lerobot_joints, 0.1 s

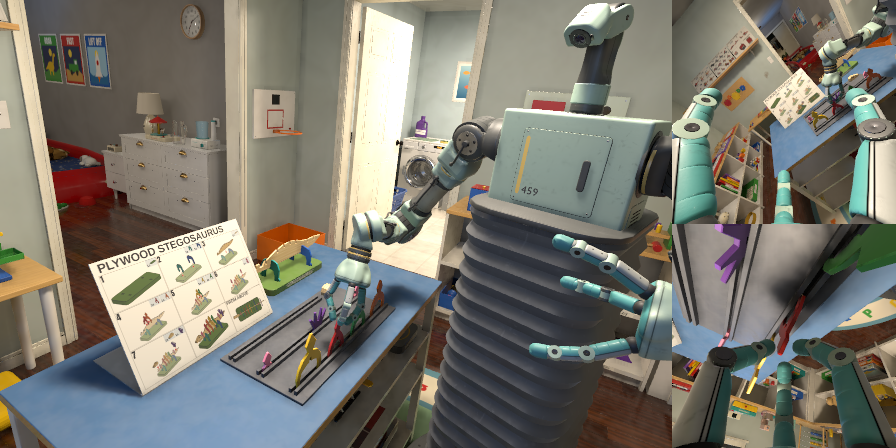R joints -10 35 0 126 66 -101 -54, 373 -317 110, 41 12 -91, -28 96 0, 24, tips 0 -20 146, 17 10 147, -17 10 146. L joints 71 69 -90 111 -14 46 142, 437 149 415, 12 -99 -7, -98 -11 -16, 142, tips 0 82 147, 71 -41 147, -71 -41 147. Torso joints 488. Base. Camera 989 287 652, -65 -69 -32, -74 67 7
{"right_j1.pos": -10.5, "right_j2.pos": 34.9, "right_j3.pos": -0.1, "right_j4.pos": 125.8, "right_j5.pos": 66.0, "right_j6.pos": -100.9, "right_j7.pos": -54.4, "right_grip.pos": 17, "right_thumb_x.pos": 0.0, "right_thumb_y.pos": -20.1, "right_thumb_z.pos": 146.3, "right_index_x.pos": 17.0, "right_index_y.pos": 10.2, "right_index_z.pos": 146.8, "right_middle_x.pos": -16.8, "right_middle_y.pos": 10.1, "right_middle_z.pos": 146.4, "left_j1.pos": 71.1, "left_j2.pos": 68.9, "left_j3.pos": -89.9, "left_j4.pos": 111.1, "left_j5.pos": -14.5, "left_j6.pos": 46.2, "left_j7.pos": 141.7, "left_grip.pos": 100, "left_thumb_x.pos": 0.0, "left_thumb_y.pos": 82.0, "left_thumb_z.pos": 146.6, "left_index_x.pos": 71.1, "left_index_y.pos": -41.1, "left_index_z.pos": 146.5, "left_middle_x.pos": -71.1, "left_middle_y.pos": -41.1, "left_middle_z.pos": 146.5, "t1.pos": 488.2, "forward.pos": 0.0, "left.pos": 0.0, "turn_left.pos": 0.0}

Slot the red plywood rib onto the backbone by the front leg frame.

{"right_j1.pos": -10.6, "right_j2.pos": 33.5, "right_j3.pos": -0.7, "right_j4.pos": 122.7, "right_j5.pos": 63.1, "right_j6.pos": -97.4, "right_j7.pos": -58.1, "right_grip.pos": 17, "right_thumb_x.pos": 0.0, "right_thumb_y.pos": -20.0, "right_thumb_z.pos": 146.3, "right_index_x.pos": 17.2, "right_index_y.pos": 10.7, "right_index_z.pos": 146.6, "right_middle_x.pos": -17.0, "right_middle_y.pos": 10.4, "right_middle_z.pos": 146.5, "left_j1.pos": 71.1, "left_j2.pos": 68.9, "left_j3.pos": -89.9, "left_j4.pos": 111.1, "left_j5.pos": -14.5, "left_j6.pos": 46.2, "left_j7.pos": 141.7, "left_grip.pos": 100, "left_thumb_x.pos": 0.0, "left_thumb_y.pos": 82.0, "left_thumb_z.pos": 146.6, "left_index_x.pos": 71.1, "left_index_y.pos": -41.1, "left_index_z.pos": 146.5, "left_middle_x.pos": -71.1, "left_middle_y.pos": -41.1, "left_middle_z.pos": 146.5, "t1.pos": 488.2, "forward.pos": 0.0, "left.pos": 0.0, "turn_left.pos": 0.0}
